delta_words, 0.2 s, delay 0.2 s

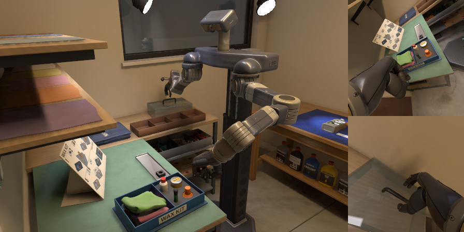R -65 595 2117, 1 100 0, -43 1 90, 56, tips 15 11 124, 24 82 126, 6 83 125, -10 40 66, -21 39 60. L 100 508 711, 0 100 0, 73 0 -68, 0, tips 21 -44 80, 18 -47 124, 6 -44 75, -10 -40 66, -22 -39 59. Base. Camera 1576, -1 35 94, 100 3 0

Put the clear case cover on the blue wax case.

R down 3 away 2 tipaway 0 close 2t500502500i500500500m500498500r499500500l500500500 L right 0 tipaway 0t500500500i500499500m500500500r500500501l500500500 B500500500
